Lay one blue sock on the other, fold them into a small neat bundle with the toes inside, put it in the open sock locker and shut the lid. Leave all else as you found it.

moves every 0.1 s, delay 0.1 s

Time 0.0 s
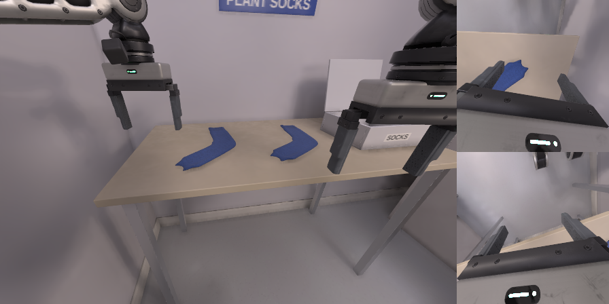C528 R553538298500600500400500505110e606496251 L452532334500600500400500505110e408490278 E502528

hold
R500499500 L500499500
R500495500e500495500 L500495500e500495500
R500490500e500489500 L500490500e500489500
R500485500e500484500 L500485500e500484500
R500481500e500481500 L500481500e500481500
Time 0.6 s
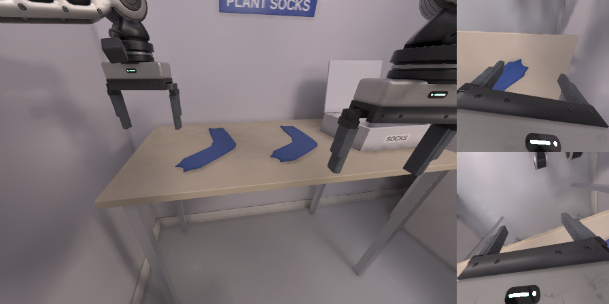C528 R553537298500600500400500505110e606496251 L452532334500600500400500505110e408490278 E502528

R500476500e500479500 L500477500e501479500
R500474500e499478500 L500474500e501478500
R500476500e499478500 L500475500e501478500
R500478500e500479500 L500478500e500479500
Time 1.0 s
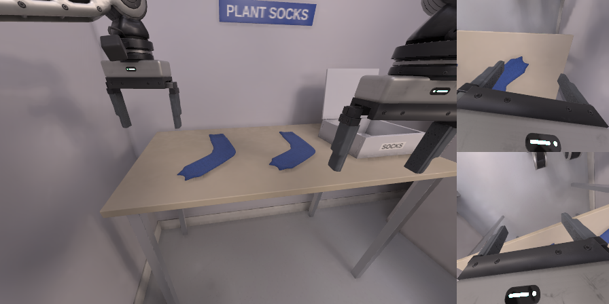C528 R553536298500600500400500505110e606496251 L452531334500600500400500505110e409490278 E502528

R500479500e500479500 L500480500e500479500
R500479500e500479500 L500479500e500479500
R500479500e500479500 L500478500e500479500
R500480500e500479500 L500480500e500479500
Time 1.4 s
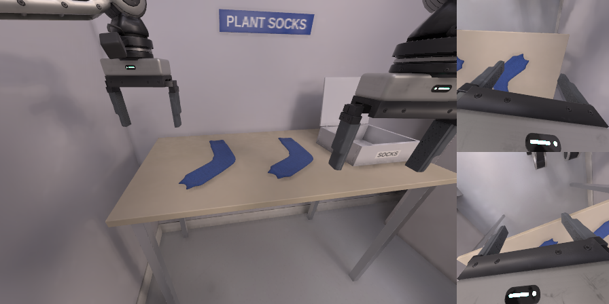C528 R553536298500600500400500505110e606495251 L452530334500600500400500505110e409490278 E502528

R500479500e500479500 L500480500e500479500
R500480500e500479500 L500480500e500479500
R500479500e500479500 L500478500e500479500
R500480500e500479500 L500480500e500480500
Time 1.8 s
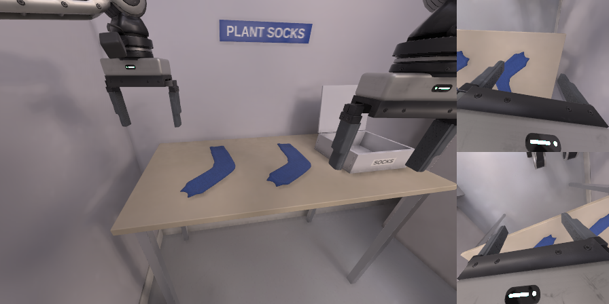C528 R553536298500600500400500505110e606495251 L452530334500600500400500505110e409490278 E502528

R500479500e500480500 L500480500e500480500
R500481500e500480500 L500481500e500480500
R500480500e500480500 L500480500e500480500
R500480500e500480500 L500480500e500480500
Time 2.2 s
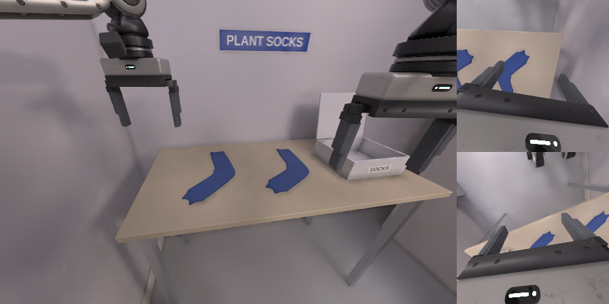C528 R553536298500600500400500505110e606495251 L452530334500600500400500505110e409490278 E502528

R500480500e500480500 L500480500e500480500
R500481500e500480500 L500481500e500480500
R500481500e500481500 L500481500e500480500
R500480500e500481500 L500480500e500481500
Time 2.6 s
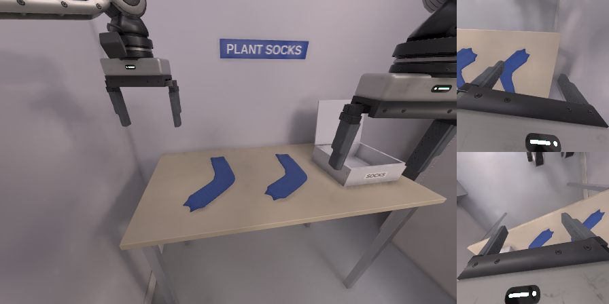C528 R553536298500600500400500505110e606494251 L452530334500600500400500505110e409489278 E502528

R500481500e500481500 L500481500e500481500
R500482500e500481500 L500482500e499481501
R500484500e501481500 L500484500e498481501
R500488500e502484500 L500488500e498483500
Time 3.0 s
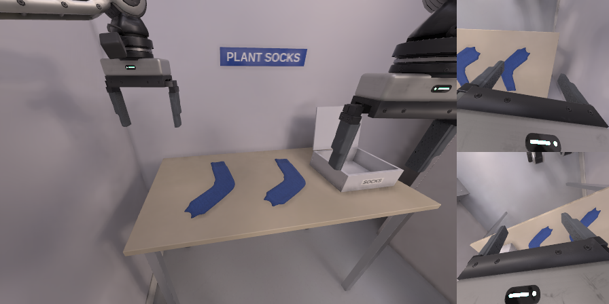C528 R553536298500600500400500505110e606495251 L452530334500600500400500505110e409490278 E502528

R500494500e501491500 L500494500e499490500
hold
hold
hold
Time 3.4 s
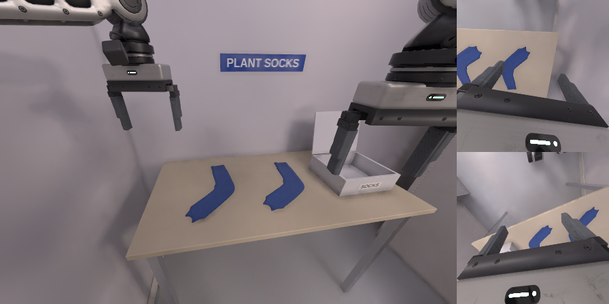C528 R553538298500600500400500505110e606496251 L452532334500600500400500505110e408490278 E502528

hold
B500500498
B500500490
B500500477
